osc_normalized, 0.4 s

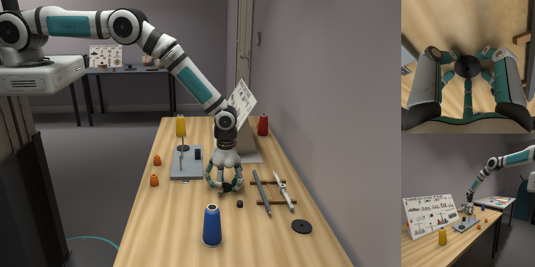R 702 -117 17, 0 0 -100, 21 -98 0, 62, tips 0 -39 147, 38 -12 147, 23 31 147, -23 32 147, -38 -13 147. Base. Camera 592 -1009 589, 3 92 -39, 100 -4 -2

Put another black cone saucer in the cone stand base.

[0.000, 0.000, 0.000, 0.000, 0.000, 0.000, 0.42, 0.000, 0.046, 0.000, -0.049, 0.019, -0.001, -0.026, -0.037, 0.001, 0.031, -0.042, -0.001, 0.049, 0.020, 0.000, 0.000, 0.000, 0.000]
